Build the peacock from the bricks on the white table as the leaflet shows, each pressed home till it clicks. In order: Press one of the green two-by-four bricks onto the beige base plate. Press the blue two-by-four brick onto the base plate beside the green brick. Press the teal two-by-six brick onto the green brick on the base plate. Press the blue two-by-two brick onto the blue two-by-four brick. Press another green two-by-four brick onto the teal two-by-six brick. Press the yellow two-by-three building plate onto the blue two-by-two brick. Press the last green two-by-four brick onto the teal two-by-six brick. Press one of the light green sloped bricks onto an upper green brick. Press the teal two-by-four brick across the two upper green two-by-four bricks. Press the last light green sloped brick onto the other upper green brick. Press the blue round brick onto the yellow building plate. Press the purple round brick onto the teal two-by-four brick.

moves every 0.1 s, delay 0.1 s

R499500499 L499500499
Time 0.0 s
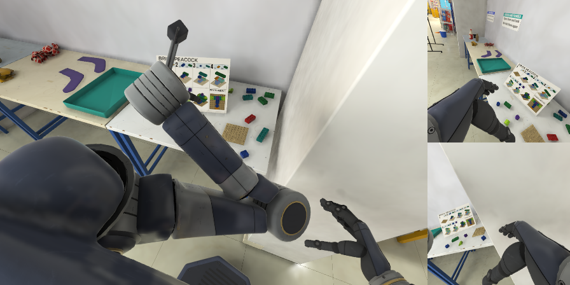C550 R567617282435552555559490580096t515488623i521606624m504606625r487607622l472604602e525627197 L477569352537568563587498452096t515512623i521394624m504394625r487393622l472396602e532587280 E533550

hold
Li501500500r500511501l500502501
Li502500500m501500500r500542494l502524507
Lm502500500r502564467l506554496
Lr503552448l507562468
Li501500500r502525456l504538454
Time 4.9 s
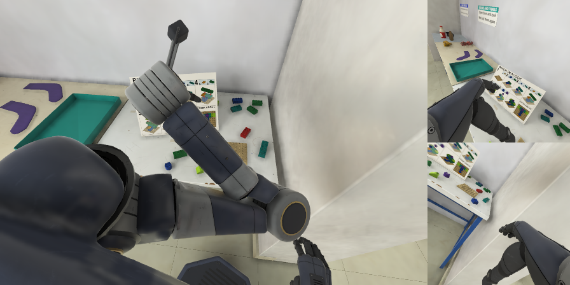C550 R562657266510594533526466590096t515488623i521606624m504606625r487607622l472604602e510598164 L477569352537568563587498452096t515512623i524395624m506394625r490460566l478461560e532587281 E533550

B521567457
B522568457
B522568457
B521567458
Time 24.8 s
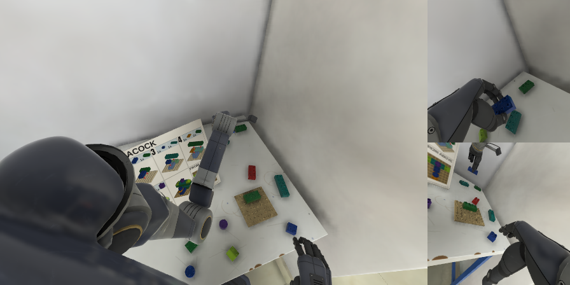C550 R562657265510594533526466590096t515488623i521606624m504606625r487607622l472604602e510598163 L517642387514597522508521403026t515473624i524432625m506432625r490458556l478459551e484629283 E533550

L516496452507522503500
L517497452506522503500
L517498452504522505500
L516499452503521506500
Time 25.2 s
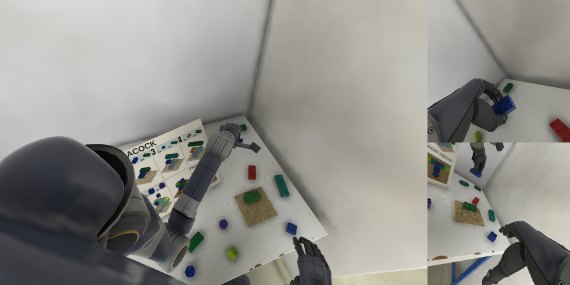C550 R562657265510594533526466590096t515488623i521606624m504606625r487607622l472604602e510598163 L524639366518594527475531408026t515473624i524432625m506432625r490458556l478459551e468633270 E533550

L517500453501521506500
L517501453500522507500
L517502453499521508500
L517503453498521508500
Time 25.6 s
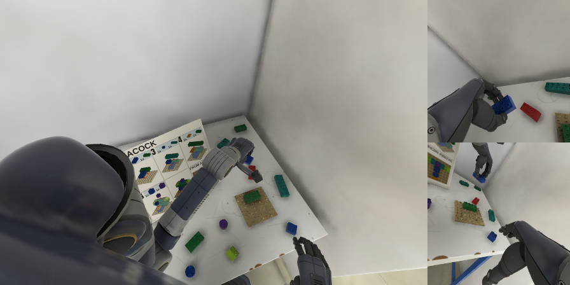C550 R562657265510594533526466590096t515488623i521606624m504606625r487607622l472604602e510598163 L532639345517595525444530423026t515473624i524432625m506432625r490458556l478459551e458633264 E533550

L517506454496521508500
L517509455494520508500
L516514458494518508500
L514519462494517507500
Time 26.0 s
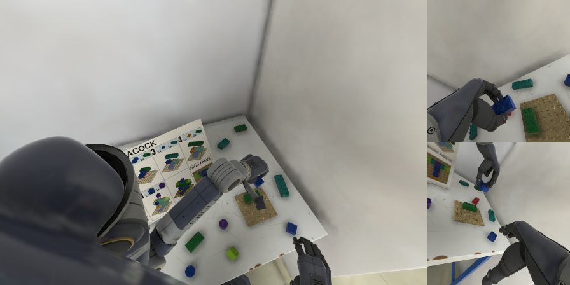C550 R562657265510594533526466590096t515488623i521606624m504606625r487607622l472604602e511598163 L539642324511598515420518443026t515473624i524432625m506432625r490458556l478459551e456633264 E533550

L511524470493515506500
L508528479493512505500
L505530487495509503500
L503529494497506502500
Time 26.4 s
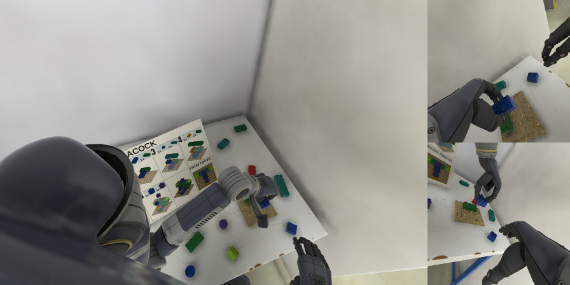C550 R562657265510594533526466590096t515488623i521606624m504606625r487607622l472604602e510598163 L544653310503600504408505462026t515473624i524432625m506432625r490458556l478459551e456633265 E533550

L500526498
L499521500
L499516500
L500511500
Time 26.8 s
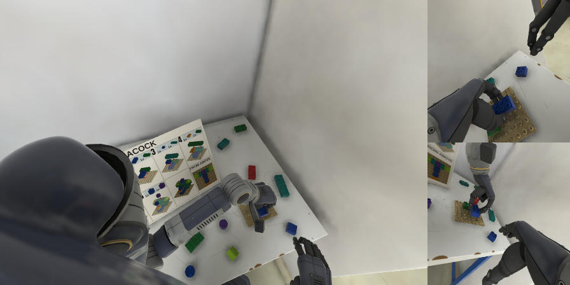C550 R562657265510594533526466590096t515488623i521606624m504606625r487607622l472604602e510598163 L545664309502600501406502467026t515473624i524432625m506432625r490458556l478459551e454633264 E533550

L500505500
hold
L500500500
hold
hold
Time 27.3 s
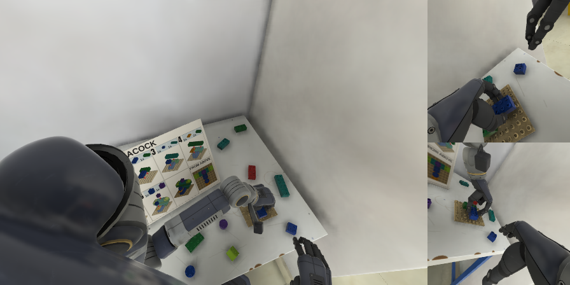C550 R562657265510594533526466590096t515488623i521606624m504606625r487607622l472604602e510598163 L545668309502600501406502467026t515473624i524432625m506432625r490458556l478459551e453633264 E533550

hold
L499500501499499500500
L498501503499498501500
L498502504
L499502502
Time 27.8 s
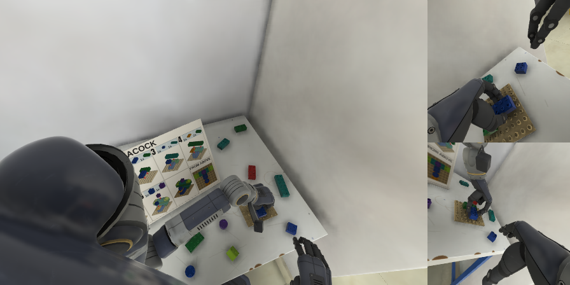C550 R562657265510594533526466590096t515488623i521606624m504606625r487607622l472604602e510598163 L544668310501600500406501465026t515473624i524432625m506432625r490458556l478459551e454633264 E533550

L500502501
L500503500
hold
L499501499
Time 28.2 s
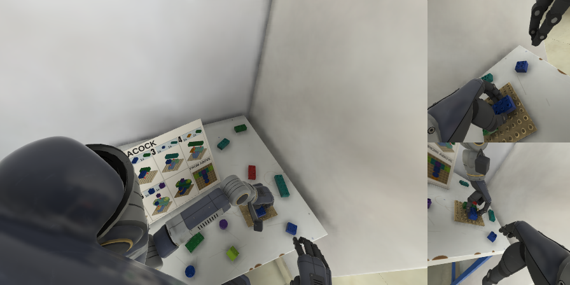C550 R562657265510594533526466590096t515488623i521606624m504606625r487607622l472604602e510598163 L544669310501600500406501465026t515473624i524432625m506432625r490458556l478459551e454633264 E533550

L499501499
hold
hold
L499505499t502471489i498515495m500515494r500499500
L499508499i498516495
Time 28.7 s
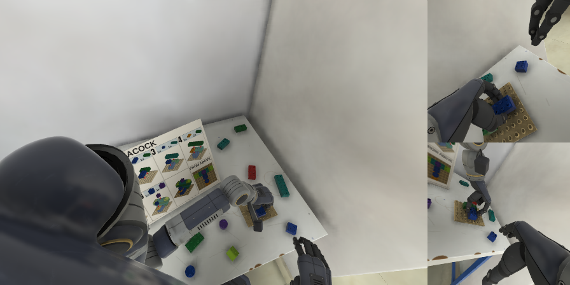C550 R562657265510594533526466590096t515488623i521606624m504606625r487607622l472604602e510598163 L544669310501600500406501465026t515473624i524432625m506432625r490458556l478459551e454633264 E533550

L499511499t502470489
L499513499
L499515500
L499515499t503469488i498514496m498514495
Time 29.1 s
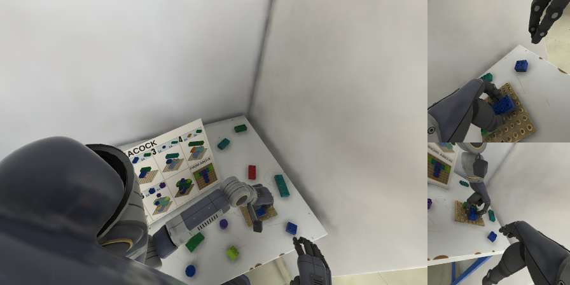C550 R562657266510594533526466590096t515488623i521606624m504606625r487607622l472604602e511598164 L545670311502600501406502465025t515474624i524433625m507433624r490457556l478459551e454633264 E533550

L498516499
hold
hold
L498517500
L498518500
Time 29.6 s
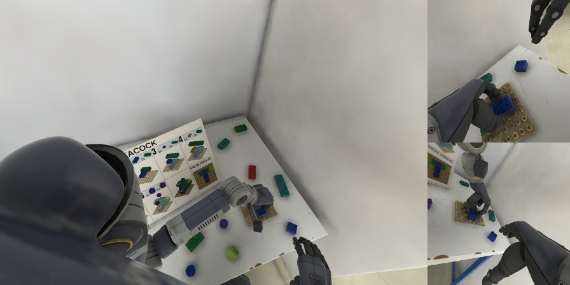C550 R562657266510594533526465590096t515488623i521606624m504606625r487607622l472604602e511598164 L545671311502600501406502465025t514474624i523433625m506433624r490457556l478459551e454633264 E533550

L498519500
hold
hold
L498512500t502484496i499507498m500507498
L498506500t500500501i500501500m500501500
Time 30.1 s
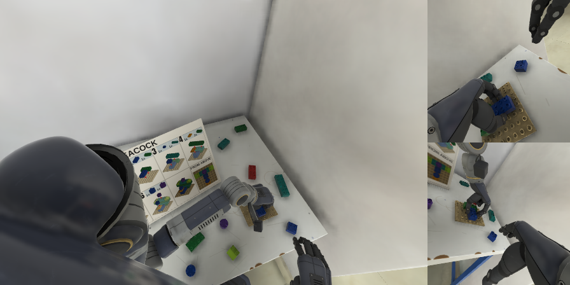C550 R562657266510594533526465590096t515488623i521606624m504606625r487607622l472604602e511598164 L545671311502600501406502465026t514474623i523433625m506433624r490457556l478459551e455633265 E533550

L498502500t500502500i500499500m500499500
L498498500t500503500i500497500m500497500
L498492499t500503499i500496500m500496500
L499485499
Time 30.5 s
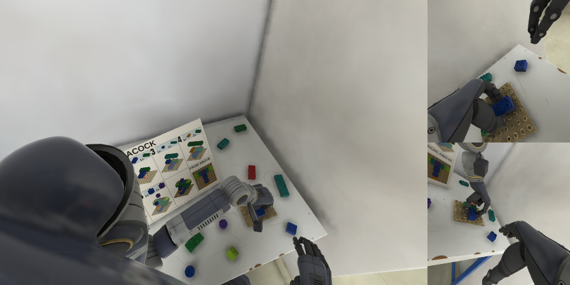C550 R562657265510594533526466590096t515488623i521606624m504606625r487607622l472604602e510598163 L544670310500600500406500465030t514477624i523431625m506431624r490457556l478459551e454633264 E533550

L500484500t500502500r500501501l500501501
L500487500t501497501i500503501m501503501r500503510l501502509
L500493500l501502509
Li500504501m500504501
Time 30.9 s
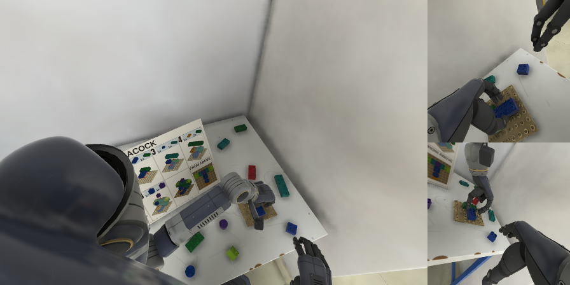C550 R562657265510594533526466590096t515488623i521606624m504606625r487607622l472604602e510598163 L544664310501600500406501465035t514479624i523429625m506429625r490459558l478460553e455633264 E533550

Lt500496500i500506500m500505500
L499501500t500496500i500507500m500506500
Lt500496500i500507499m500506499
L499501500499500501500t500496500i500507499m500506499
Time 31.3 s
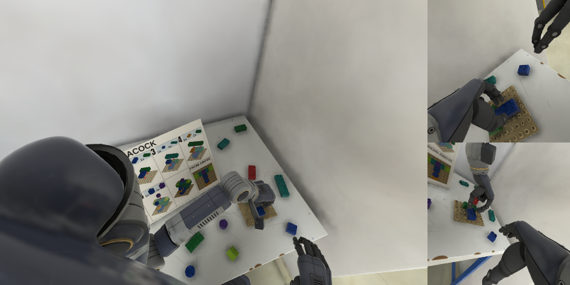C550 R562657265510594533526466590096t515488623i521606624m504606625r487607622l472604602e510598163 L544664310501600500406501465023t515474624i524436626m506435626r490460566l479461560e455633264 E533550

L499501500t500496500i500506500m500505500
L500502500t500496500m500504500
L500505500t500496500i500505500m500504500
L499507499t500496500i500506500m500505500
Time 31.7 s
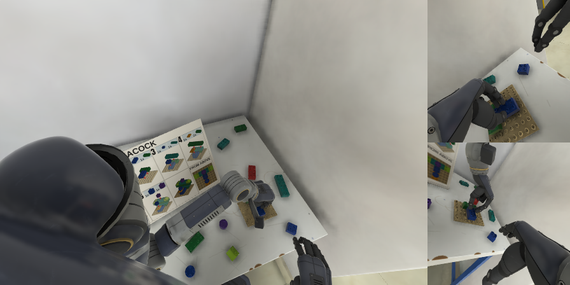C550 R562657265510594533526466590096t515488623i521606624m504606625r487607622l472604602e510598163 L544664311500600499406500465012t515469624i524443626m506442625r490460566l479461560e455633264 E533550

L499508499t500496500i500506500
L498510499t500496500m500505500
L496513498t500495500m500504500
L495516497t500495500
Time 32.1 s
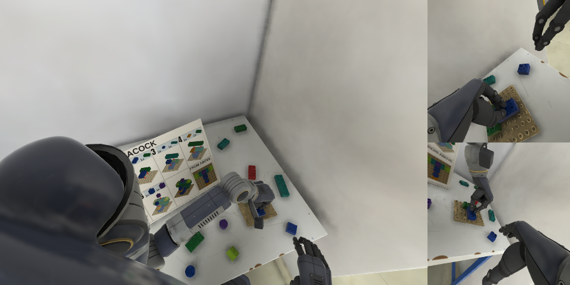C550 R562657265510594533526466590096t515488623i521606624m504606625r487607622l472604602e511598164 L545666311502600500406502465001t515464624i523450626m506447625r490460566l479461560e455633264 E533550

L495518497t500495500
L495521498t500494500
Lt501493498i499503499m500503499
L496522499t503483493i498508496m499508496r500499498l500500498
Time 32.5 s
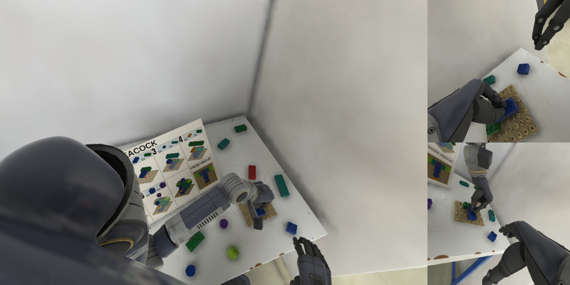C550 R562657266510594533526465590096t515488623i521606624m504606625r487607622l472604602e511598164 L545666311503600501406503465000t514461625i524450626m506449625r490460566l479461560e455633265 E533550

Lt503481492i498509496m499509495r500500497
Lt505470485i496514493m498513492l501500497
L493520499t505471486r500500497
L492513498i496510495r500500497l501499497
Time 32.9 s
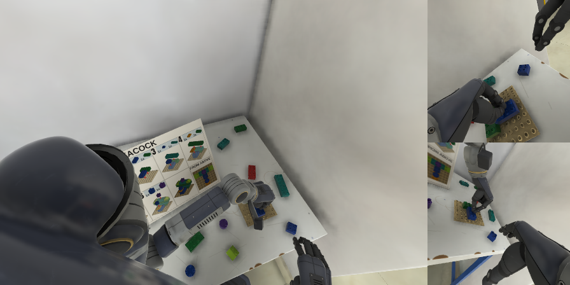C550 R562657266510594533526466590096t515488623i521606624m504606625r487607622l472604602e511598164 L545666311504600501406504465000t514458624i523454624m506452624r490460564l479461558e454633264 E533550

L492506496i495508496r500500497
L494502497i495508496r500500497l500500498
L496498499i495510494r500499497l500500498
L498490500i498514493l500500498
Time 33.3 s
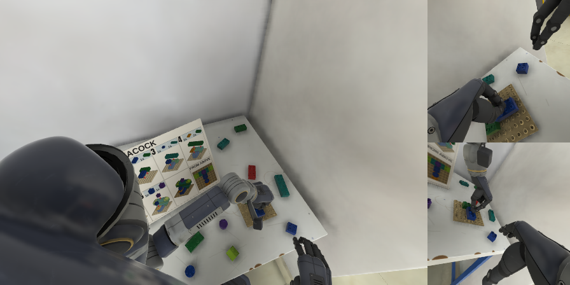C550 R562657265510594533526466590096t515488623i521606624m504606625r487607622l472604602e510598163 L543666310501600499406500465000t514456623i521451625m507451625r490460560l479460555e454633264 E533550

L501482501501500499500r500499498l500499498
L505477504503502494500r500499498l500499498
L510475509505504489500t505474487
L518479517506505486500t503486493i500505497m499503496r500500501l500500501
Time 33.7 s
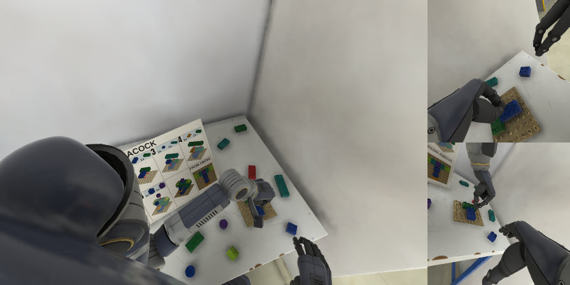C550 R562657265510594533526466590096t515488623i521606624m504606625r487607622l472604602e510598163 L544659311504600501406504466000t514456623i521451625m507451625r490459557l478459552e455633264 E533550

L527485524506507485500t502509500i502486502m500488501r500502503l500501503
L534491529503509489500t501523501i503473501m502472502r500501506l501502507
L536496531499509495500t501525502i502478501m500476502e547499522
L534501529496508502500t500521501i500485499m499484500r500500503
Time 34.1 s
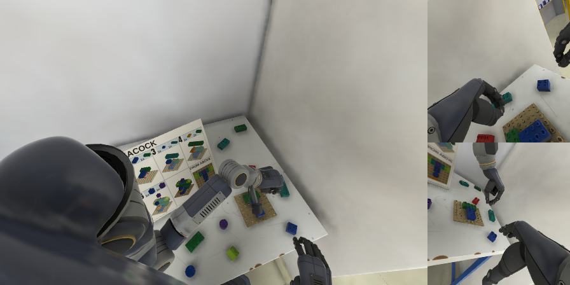C550 R562657265510594533526466590096t515488623i521606624m504606625r487607622l472604602e511598163 L556652321524597507406525477008t515463623i523439626m507439625r490460560l478460555e463633268 E533550

L531505524494507508500i499493499m499495499r500500502l500500502
L525506521493506510500r500500502
L520507516493504510500i500498500r500500502
L514510512494503509500r500500502
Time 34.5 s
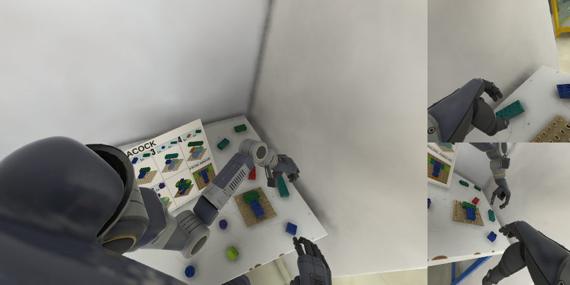C550 R562657265510594533526466590096t515488623i521606624m504606625r487607622l472604602e510598163 L569654332515599496402515487045t515483624i523423625m506423625r490460564l479461559e485629280 E533550

L509512509495502508500
L505512505496501506500
L502512501497501503500
L500510500
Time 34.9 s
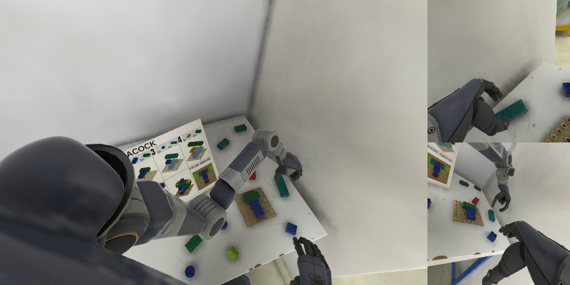C550 R562657265510594533526466590096t515488623i521606624m504606625r487607622l472604602e510598163 L574659336503599487401501490046t515484624i524423625m507423625r490460566l479461559e495623288 E533550

L499506500
L499503499
hold
hold
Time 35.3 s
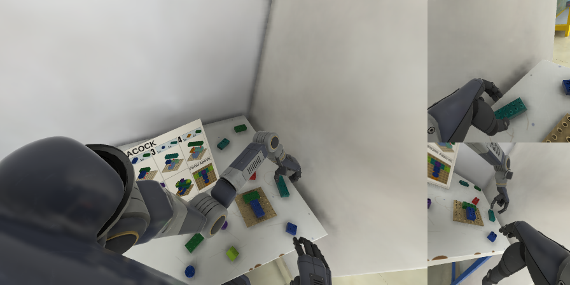C550 R562657265510594533526466590096t515488623i521606624m504606625r487607622l472604602e510598163 L574662336502599486400500490046t515484624i524423625m507423625r490460566l479461559e495623289 E533550

hold
L499505498501499501500
L498511497t500499500m500501500
L499515498t500495500i500502500m500503499r500500499l500500499
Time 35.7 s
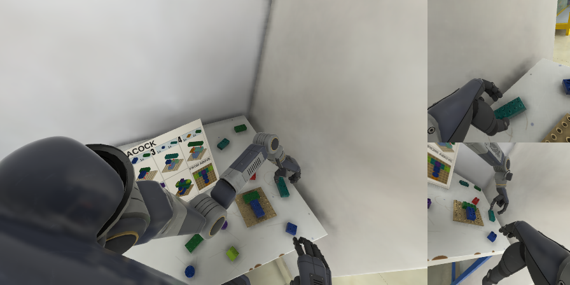C550 R562657265510594533526466590096t515488623i521606624m504606625r487607622l472604602e510598163 L574664336501599486401499489046t515484624i524423625m507423625r490460566l479461559e495623288 E533550

L499516499t500497500i500503500m500503500r499500500l501500500
L499513499t500496500i500504500m500505500
L499509499t500496500i500504500r500500501l500500501
L499505500i500504500m500505500
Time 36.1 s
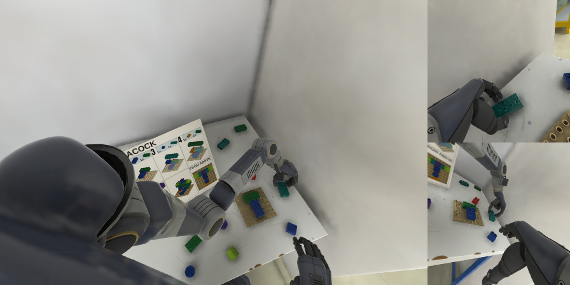C550 R562657265510594533526466590096t515488623i521606624m504606625r487607622l472604602e510598163 L574670336501599486401499489038t515480624i524426625m506427625r490460566l479461559e494624287 E533550

L499502500t500497500i500504500m500505500
Lt500497500i500504500m500505500
Lt500497500i500504500m500505500
Lt499501500i500504500m500499500
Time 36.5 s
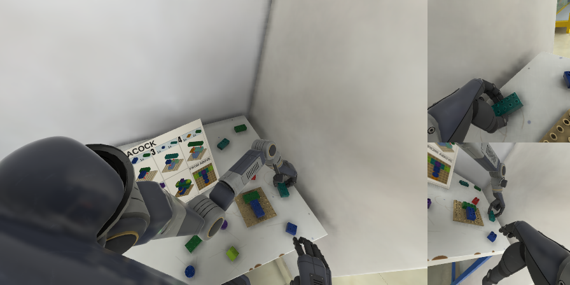C550 R562657265510594533526466590096t515488623i521606624m504606625r487607622l472604602e510598163 L574671336501599486401500489030t516477624i524431625m506432625r490460566l478461560e494624288 E533550

L499500499i500504500m500499500
Lt500494499i500501500m500504499r500500499
Lt502482496i499505498m499509497r500500497l501499498
Lt503473492i499510497m499513495
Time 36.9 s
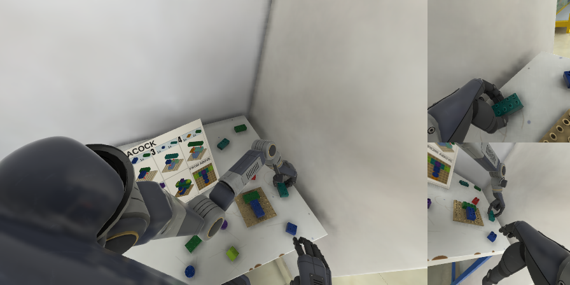C550 R562657265510594533526466590096t515488623i521606624m504606625r487607622l472604602e510598163 L574672336501599486401500489029t515477624i524433625m507433625r490460566l478461560e494624287 E533550

Lt503473491i498512496m499513494r500500497l501500497
Lt502474492m500514495r500500497l501500497
Li498513496r500500497
L500495499r500500497l500500498
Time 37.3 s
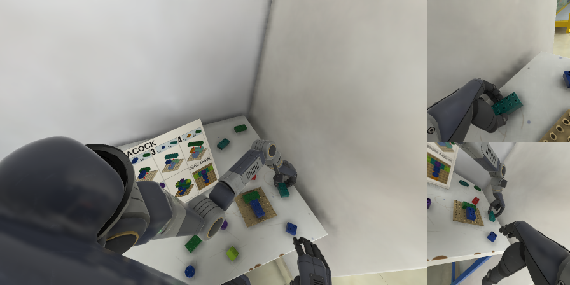C550 R562657265510594533526466590096t515488623i521606624m504606625r487607622l472604602e510598163 L574672336501599486401500489026t516475624i523433625m506434625r490460562l479460556e494624287 E533550

L500488499r500500497l500500498
L497482499501495498500
L492480497502487496500i499512497r500499497l500499498
L487480494503480494500
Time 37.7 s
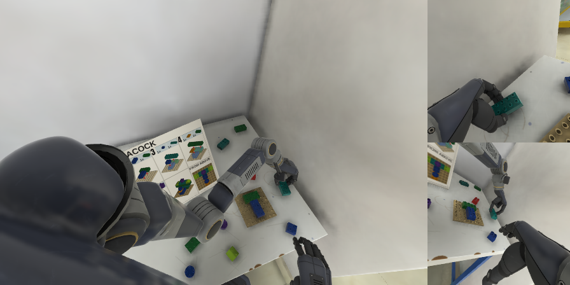C550 R562657265510594533526466590096t515488623i521606624m504606625r487607622l472604602e510598163 L573666335504599487401502483026t515475624i523434625m507434625r490460559l479460554e493625286 E533550

L483482492503476493500
L481486492502474493500m499514494r499499499l500499498
L481489492500474494500
L481491492499473494500
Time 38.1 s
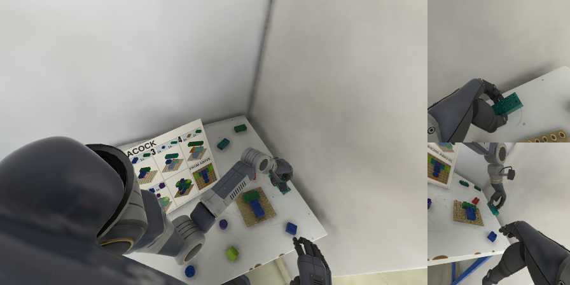C550 R562657265510594533526466590096t515488623i521606624m504606625r487607622l472604602e510598163 L566659333517598495415512449026t515475624i524434625m507434625r490459557l478459552e480631275 E533550

L481492492499473494500r500498499
L481493492498473495500
L481494492497473497500
L481495492496472498500
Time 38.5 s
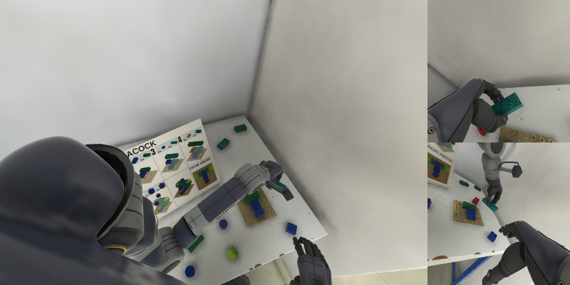C550 R562657265510594533526466590096t515488623i521606624m504606625r487607622l472604602e510598163 L558656330526597502443516419026t515475624i524434625m507434625r490457556l478459551e467633268 E533550

L481496492495472498500
L482497492495473500500
L482498492495473501500
L483499492495474502500
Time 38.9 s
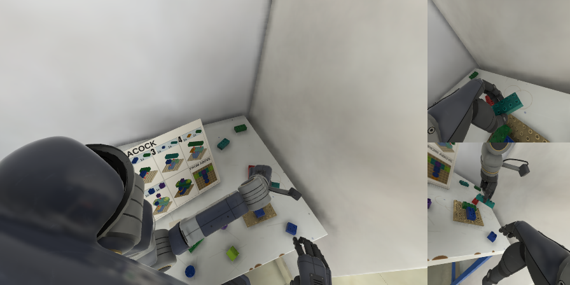C550 R562657265510594533526466590096t515488623i521606624m504606625r487607622l472604602e511598163 L550654326526596506481511402026t515475624i524434625m507434625r490457556l478459551e463633267 E533550

L483500493495477503500
L485502493495479504500
L487505494496482504500
L489507495496484504500
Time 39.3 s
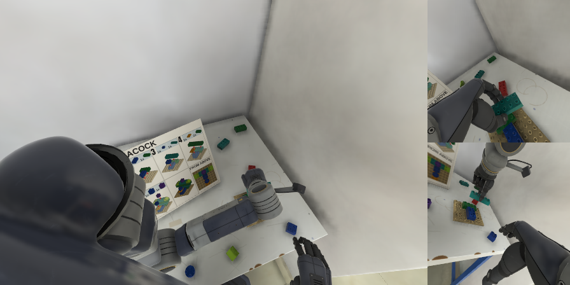C550 R562657265510594533526466590096t515488623i521606624m504606625r487607622l472604602e510598163 L543654324519598508515505401026t515475624i524434625m507434625r490457556l478459551e466633268 E533550

L491509496497486504500
L495511497498491503500
L498513499498495502500
L499512500
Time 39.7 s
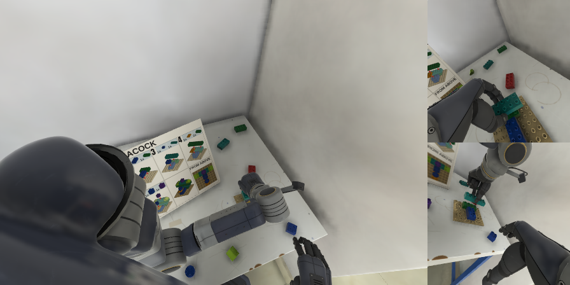C550 R562657265510594533526466590096t515488623i521606624m504606625r487607622l472604602e510598163 L540659322514599507532502405026t515475624i524434625m507434625r490457556l478459551e470633269 E533550

L499509500
L499506500
hold
hold
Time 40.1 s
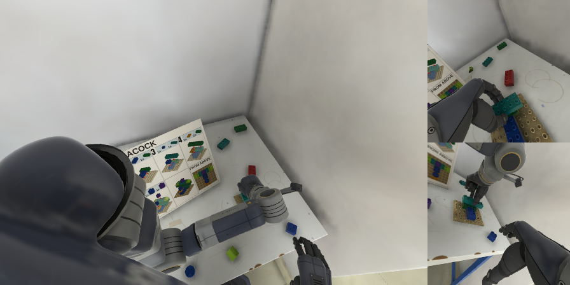C550 R562657265510594533526466590096t515488623i521606624m504606625r487607622l472604602e510598163 L539663322513599506533501406026t515475624i524434625m507434625r490457556l478459551e470633269 E533550

hold
L498500498500500499500
L497501497501500498500
L498502498
L499502499500500499500
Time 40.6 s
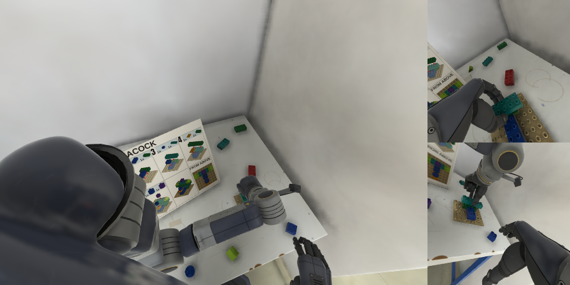C550 R562657265510594533526466590096t515488623i521606624m504606625r487607622l472604602e510598163 L539663322515599507533502406026t515475624i524434625m507434625r490457556l478459551e468633268 E533550

L499503499
L499503500
L499502500
L500501499
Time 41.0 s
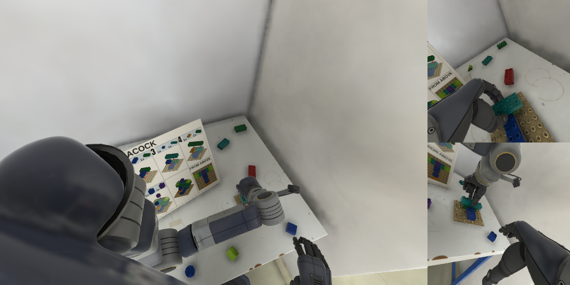C550 R562657265510594533526466590096t515488623i521606624m504606625r487607622l472604602e510598163 L539664322515599506533501406026t515475624i524434625m507434625r490457556l478459551e467633268 E533550

hold
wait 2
L499504500t504471490i498514496m499515494
L499508500i498514495
L499510500t504470490
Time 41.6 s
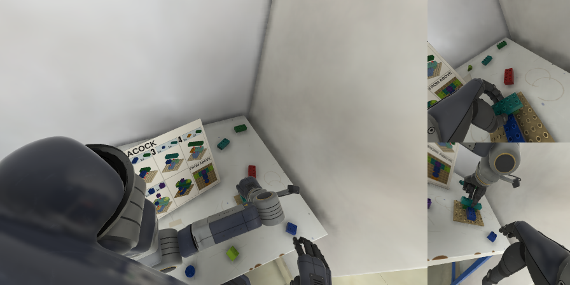C550 R562657265510594533526466590096t515488623i521606624m504606625r487607622l472604602e511598163 L539665322515599507533501406026t516475624i524434625m507434625r490457556l478459551e467633268 E533550

L499513500
L500515500t502470489
L500515500
hold
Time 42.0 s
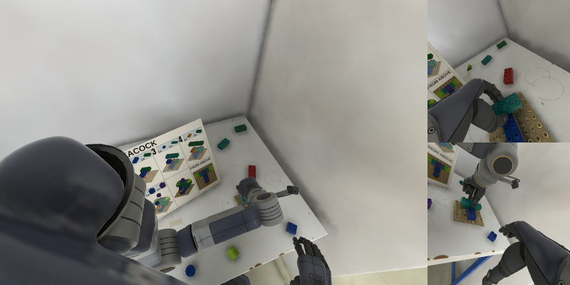C550 R562657266510594533526465590096t515488623i521606624m504606625r487607622l472604602e511598164 L539666322516598507533502406025t516475624i524434625m507434625r490457556l478459551e467633269 E533550

L499515500
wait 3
Ri501500500r500492501l500499501
Ri502500500m501500500r500462496l502480507
Rm502500500r502437471l505448498
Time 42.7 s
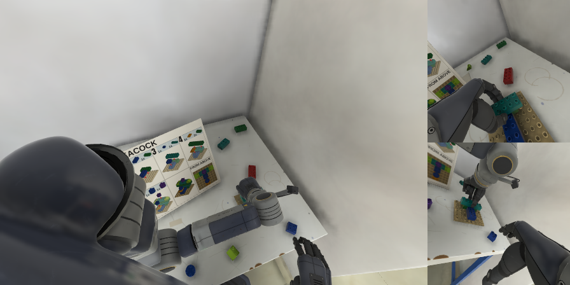C550 R562657266510594533526465590096t515488623i521606624m504606625r487605622l472604602e511598164 L539666323517598507533501406025t516474623i524434625m507434625r490457556l478459551e467633269 E533550

Ri502500500m502500500r502446450l507437471
Rr502473451l505458452
Rr501495472
Rl500500482
